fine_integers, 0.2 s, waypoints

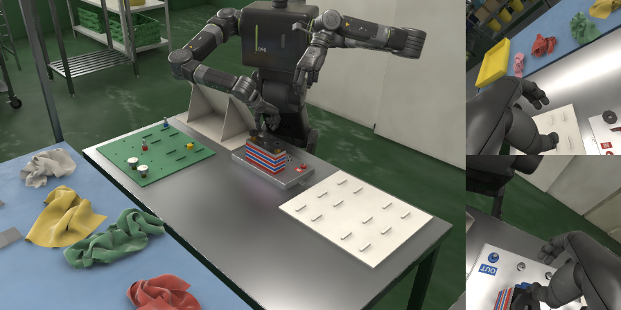R 299 70 151, 0 0 -100, -80 60 0, 38, tips 14 24 124, 24 78 125, 7 77 126, -10 40 66, -22 39 60. L 398 241 386, 0 0 -100, -98 18 0, 46, tips 15 -16 124, 24 -77 125, 6 -78 125, -10 -40 66, -22 -39 59. Base. Camera 1729 618 968, -77 -37 -52, -43 90 -2
29873,6979,15058,13958,-28088,25,3809,1428,2433,12365,2415,7765,12540,664,7718,12564,-1005,4008,6586,-2151,3898,5972,39770,24142,38595,20091,-24093,11,4614,1539,-1624,12421,2379,-7717,12542,642,-7759,12488,-964,-4016,6561,-2156,-3861,5933,0,0,0

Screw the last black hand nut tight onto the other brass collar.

30987,8184,14968,13980,-28076,29,4854,1071,1300,12461,2411,7721,12537,667,7711,12566,-1012,3980,6529,-2123,3896,5982,39821,24169,38574,20094,-24089,-17,4681,1530,-1561,12420,2377,-7729,12542,643,-7785,12485,-965,-4019,6574,-2118,-3942,5936,2,13,-1
